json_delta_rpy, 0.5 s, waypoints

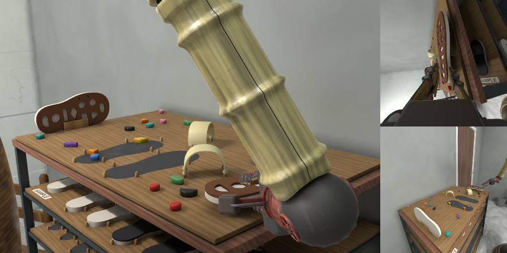R 492 -339 80, 61 73 -30, -15 -27 -95, 26. Base. Camera -97 -752 369, 70 67 -24, 69 -72 -3

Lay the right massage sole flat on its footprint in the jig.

{"arm": {"position": {"x": 11.2, "y": 8.2, "z": 28.2}, "rotation": {"roll": -18.9, "pitch": 12.5, "yaw": 2.5}, "grip": 0.50}}
